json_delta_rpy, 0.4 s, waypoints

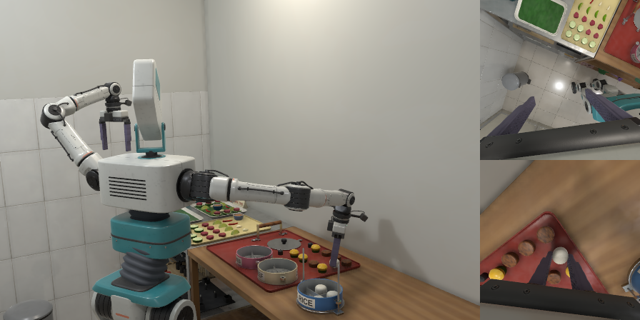R 465 -552 855, -4 15 -99, -97 -26 0, 39. L 299 395 1285, 0 0 -100, 0 -100 0, 128. Base. Camera -1226 -1109 1568, 86 49 -17, 49 -87 -3

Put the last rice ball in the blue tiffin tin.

{"right": {"position": {"x": -51.8, "y": -1.4, "z": 58.1}, "rotation": {"roll": -0.1, "pitch": -0.1, "yaw": -0.1}}, "left": {"position": {"x": -0.3, "y": 0.3, "z": 0.0}}}
